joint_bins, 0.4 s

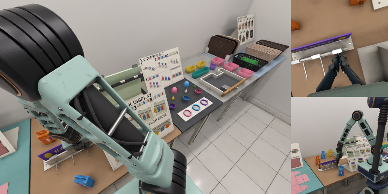R joints -40 29 -7 128 -18 13 51, 404 207 47, 23 0 -97, 0 -100 0, 3. Torso joints 354. Base. Camera -11 90 694, 60 -40 -70, -55 -83 0

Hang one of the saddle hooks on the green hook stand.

153 98 147 108 143 177 99 0 128 128 128 128
